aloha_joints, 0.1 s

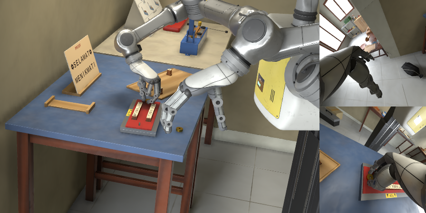R joints 48 85 -74 93 -58 84 49, 415 -416 41, 0 1 -100, -76 65 0, 13, tips 16 35 134, 27 67 135, 6 61 134, -11 47 60. L joints 34 134 -27 144 94 -40 53, 446 400 332, 0 0 -100, -100 0 0, 104, tips 9 10 133, 25 -112 135, 6 -113 135, -11 -113 131. Torso joints 678. Base. Camera 723 1406 815, -18 -90 -40, -98 15 9
[0.587, 2.336, -0.467, 2.507, 1.648, -0.702, 0.920, 1.00, 0.009, 0.010, 0.133, 0.025, -0.112, 0.135, 0.006, -0.113, 0.135, -0.011, -0.113, 0.131, 0.846, 1.490, -1.289, 1.629, -1.008, 1.458, 0.860, 0.13, 0.016, 0.035, 0.134, 0.027, 0.067, 0.135, 0.006, 0.061, 0.134, -0.011, 0.047, 0.060, 0.678, 0.000, 0.000, 0.000]

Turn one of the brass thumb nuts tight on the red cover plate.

[0.590, 2.339, -0.469, 2.509, 1.649, -0.700, 0.920, 1.00, 0.009, 0.010, 0.133, 0.025, -0.112, 0.135, 0.006, -0.113, 0.135, -0.011, -0.113, 0.131, 0.815, 1.520, -1.283, 1.640, -0.959, 1.397, 0.933, 0.00, 0.018, 0.062, 0.123, 0.023, 0.053, 0.130, 0.006, 0.056, 0.132, -0.011, 0.046, 0.061, 0.678, 0.000, 0.000, 0.000]
